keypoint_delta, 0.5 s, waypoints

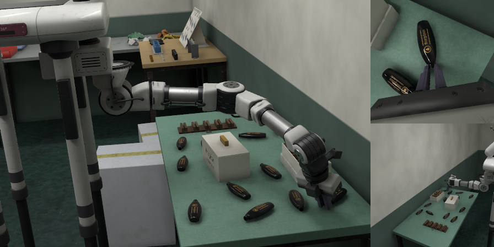R 357 692 1232, 29 91 31, 73 0 -68, 12. Base. Camera 708, -2 33 95, 100 6 0

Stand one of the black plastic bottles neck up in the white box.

R494456514516497492492500503 B500500500
